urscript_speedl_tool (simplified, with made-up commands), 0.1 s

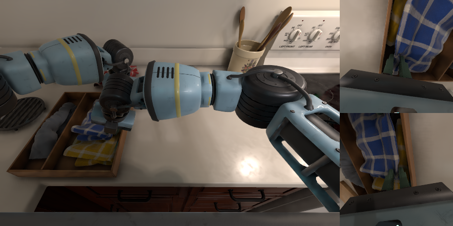R -197 415 284, -38 92 13, 92 38 0, 14. L -196 426 426, -18 98 -5, -98 -18 0, 15. Base. Head 0 49. Camera 1373, 0 75 66, 100 0 0

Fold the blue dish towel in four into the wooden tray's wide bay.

right: speedl(in_tool([0.002, -0.013, -0.027, -0.03, 0.00, 0.00]), a=5)
right: rq_move(219)
left: speedl(in_tool([0.000, 0.005, -0.030, 0.03, -0.01, 0.00]), a=5)
left: rq_move(220)
set_base([0.000, 0.000, 0.00])
set_head([0.00, 0.00])
